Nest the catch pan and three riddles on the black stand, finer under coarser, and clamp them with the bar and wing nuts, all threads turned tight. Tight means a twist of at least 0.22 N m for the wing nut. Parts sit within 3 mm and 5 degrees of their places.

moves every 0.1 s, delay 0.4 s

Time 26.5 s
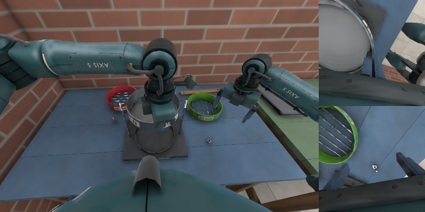C546 R570603336501600500575500434110e616564278 L498583304500600498521498402003e423530306 E496546

L498530500
L500516500
L500506500
hold
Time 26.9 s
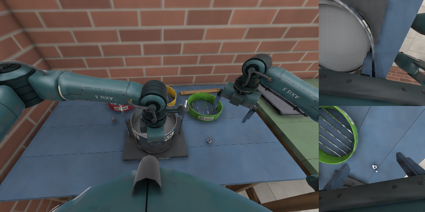C546 R570603336501600500575500434110e616564278 L495606304501600498507498400003e420543306 E496546

hold
hold
hold
R489501508500500500460 L501506501502500501500
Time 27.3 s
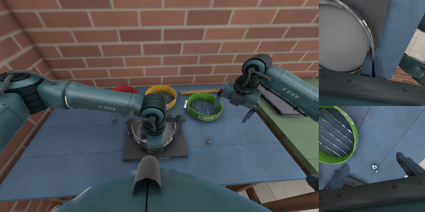C546 R570603336501600500575500434110e616564278 L494615304501600498505498400003e420548305 E496546

R476502517500500500460e483501523 L502513501503500502500
R465503525500500499460e474500532 L501514500
R459503530500500499460e468497536 L500511500502500500500
R455504531500500500460e463497536 L500510501
R455504532501500500460 L500509500
R455504533501500500460 L500504500
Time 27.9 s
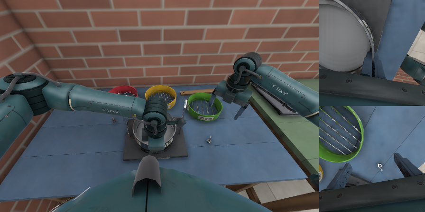C546 R564604341501600500575499434095e612565283 L495619304499600500505500400003e421549305 E496546

R455503532501500500462
R455503533
R455504533
R458508530
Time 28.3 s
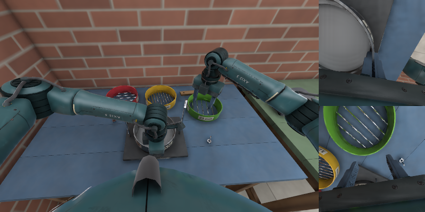C546 R544606355501600499575499434061e596564299 L495623304499600500505500400003e422552305 E496546

R463513526
R477519517
R491521507502500501500
R500514501
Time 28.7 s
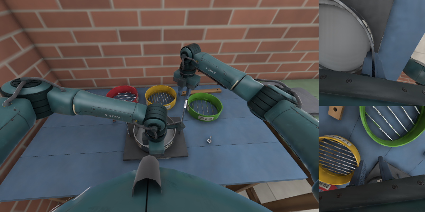C546 R527607367502600499575498434030e574561310 L495623304499600500505500400003e422552305 E496546

R501505500
hold
hold
L500501501500500500525
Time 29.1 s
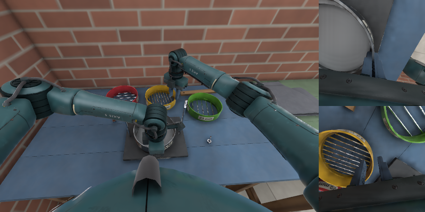C546 R516615375501600500575499434028e559560313 L495623304499600500505500400003e422552305 E496546

hold
hold
hold
hold
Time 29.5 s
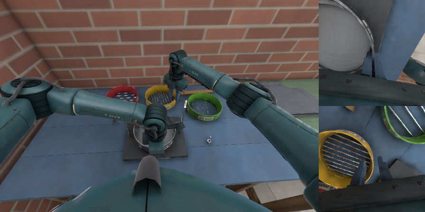C546 R516616375501600501575500434028e559561313 L495623304499600500505500400003e422552305 E496546

hold
R500501500 L500498500
R498508498 L500487499
R497517497499500501500 L499474499
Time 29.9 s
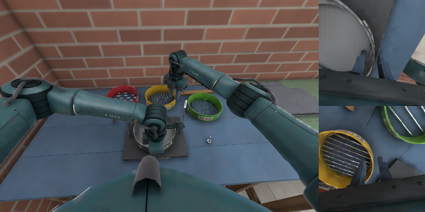C546 R516616375501600501575500434028e559561313 L495624304499600500505500400028e422552305 E496546

R497523497 L492463499
R499524499 L483458499e482472497
R500522500 L471461497
R500516500 L461467495
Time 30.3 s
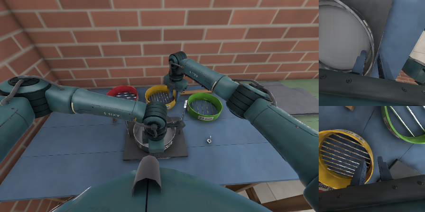C546 R516618374501600501575500434028e559562313 L495620304499600500505501400028e422551305 E496546

R499507500 L456471496499500500500
L454473499
L454478507499500500500
L455483515
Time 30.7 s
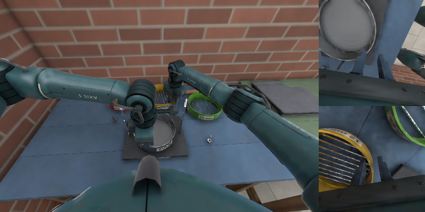C546 R515627374500600500575500434028e557565311 L485602303500600501505501400028e413539304 E496546

L459491526
L467499533499500500500
L477503530
L487504521e498498498
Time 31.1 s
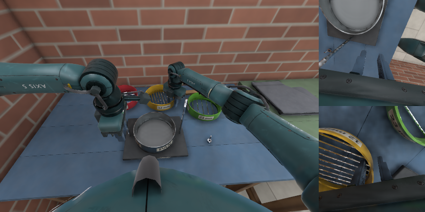C546 R515628374500600500575500434028e557566311 L465591305500600500505500400028e394534293 E496546

L495503511e501497501
hold
hold
hold
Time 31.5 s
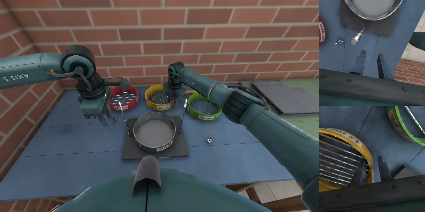C546 R515628374500600500575500434028e557566311 L453590317501600499505499400028e385534285 E496546

hold
hold
R500500500500500500472
hold
hold
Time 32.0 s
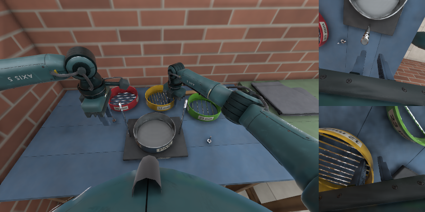C546 R515629374500600500575500434028e556567311 L452592319500600499505499400028e385535285 E496546

hold
hold
hold
R501493500
R500480500
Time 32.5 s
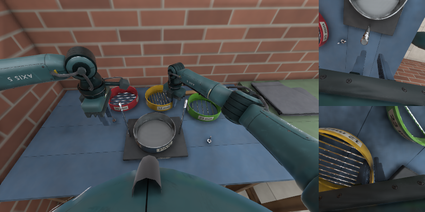C546 R515629374500600500575500434007e557567311 L452592319500600499505499400028e385535285 E496546

R498464496
R497453487e520492501
R498450479
R498452475
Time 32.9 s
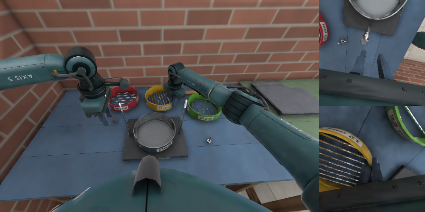C546 R516628373500600500575500434004e557566311 L452592319500600499505499400028e385535285 E496546

R497454471e522487500
R496456467e524478501
R496463461e526474500
R495473454e526474498
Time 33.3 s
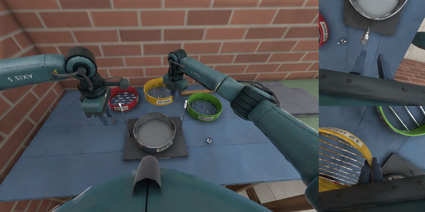C546 R515611368501600500575500434004e564563312 L452592319500600499505499400028e385535285 E496546

R494484449e526473496
R494494446e522481495
R494503446
R494510446500500501500
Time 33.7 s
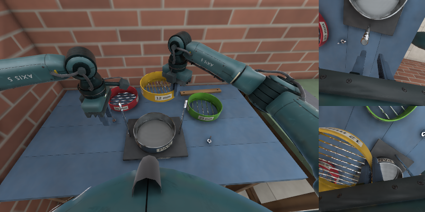C546 R513593354500600500575500434004e574554312 L452592319500600499505499400028e385535285 E496546

R495517450
R495523455500500500500
R496525468
R497524485
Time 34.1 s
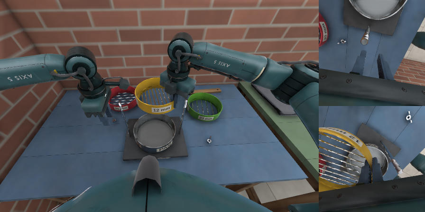C546 R511589334500600501575500434004e582547310 L452592319500600499505499400028e385535285 E496546

R499517497
R500507500
hold
R500499500
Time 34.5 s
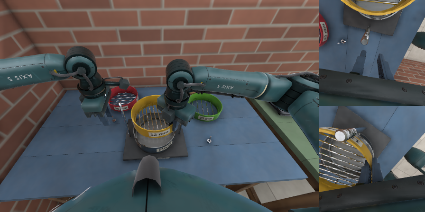C546 R509599313501600500575500434004e584553309 L452592319500600499505499400028e385535285 E496546

hold
R498503500501500502500 L499502506
R497511499502500503500 L497506518
R497515499502500503500 L495511531
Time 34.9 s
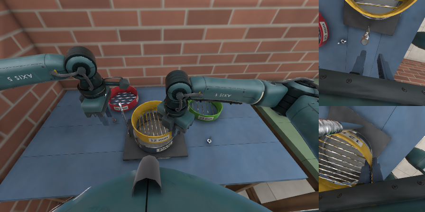C546 R509604312501600500575499434004e584555308 L452592319500600499505499400028e385535285 E496546

R499513500 L493515542
R499510500 L493517547
R500510500 L493517549
R500507500 L493517549
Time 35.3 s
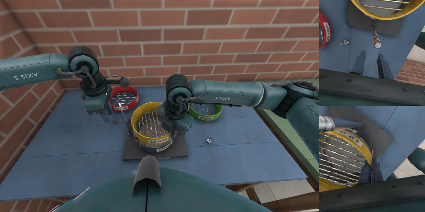C546 R508607311498600501575502434004e584557308 L451593324500600499505499400028e386535286 E496546

L493517549
L493520548
L494523543
L495524530
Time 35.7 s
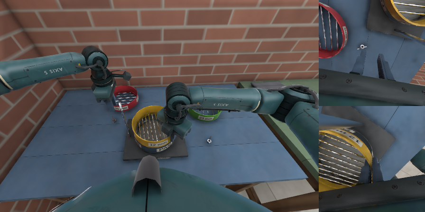C546 R508612311498600501575502434004e585560307 L448601344500600499505499400028e393539292 E496546

L498523515
L499517504
hold
L500501500
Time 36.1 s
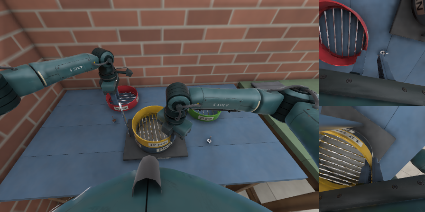C546 R508612311498600501575502434004e585560307 L446610364501600499505499400028e405544300 E496546

hold
hold
R500499500
hold
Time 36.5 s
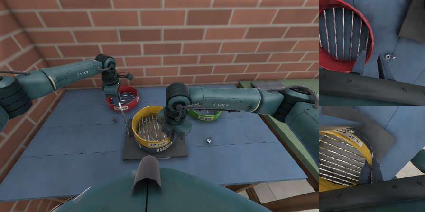C546 R508612311498600501575502434004e585560307 L445616366500600499505499400028e409548301 E496546

hold
hold
R500500500500500500524
hold
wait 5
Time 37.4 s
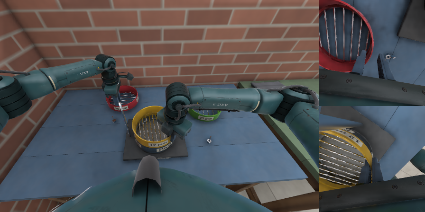C546 R508612311498600501575502434004e585560307 L445616366500600500505500400028e409548301 E496546

hold
hold
hold
R500496500 L500503500
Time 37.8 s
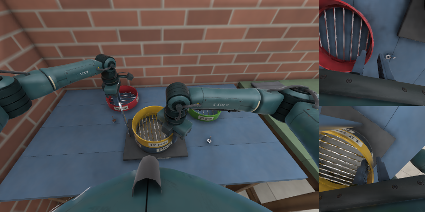C546 R508612311498600501575502434025e585560307 L445616366500600500505500400028e409548301 E496546

R499485500 L501511500
R502473500 L501518500
R509462499 L500523500
R520459498 L499523500
R533467499 L500519500
R543477505499500499500 L500512500
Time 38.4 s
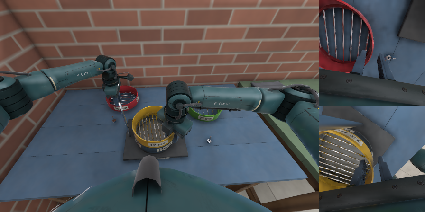C546 R508609311498600501575503434028e585559307 L445618366500600500505500400028e409549302 E496546

R546484515 L501506500
R542491526
R535498536500500499500
R530503542
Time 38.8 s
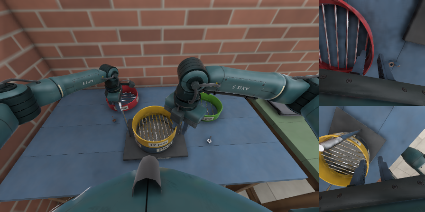C546 R517593311498600502575503434028e592551305 L445627366500600499506499400028e411554302 E496546

R525506544500500499500
R521506540
R515505529
R509503518
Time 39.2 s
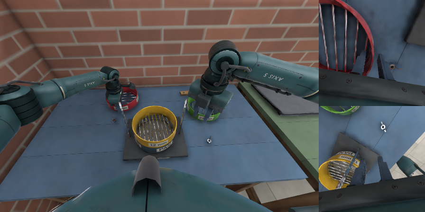C546 R535589322499600501575501434028e605547296 L445629366500600500505500400028e412555302 E496546

R503502509
hold
hold
hold
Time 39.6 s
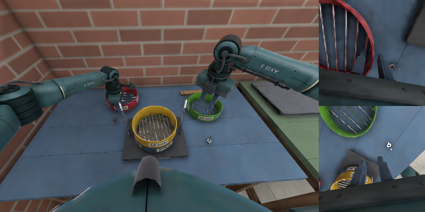C546 R544591338500600500575500434028e606548296 L445629366500600500505500400028e412554301 E496546

L500500500500500500472
hold
hold
hold
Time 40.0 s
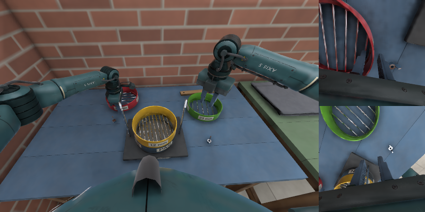C546 R545592340500600501575500434028e605548296 L445629366500600500505500400028e412554302 E496546

hold
hold
R504502502 L500495499
R513507506 L500483499
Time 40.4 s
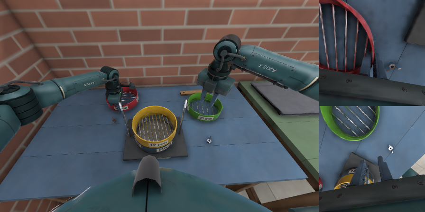C546 R545592340500600501575500434028e605548296 L445629366500600500505500400004e412554302 E496546

R524513512 L505470497
R534518517 L516461490501502500500
R541522520 L524460482501503500500
R543522521 L530464476501504500500
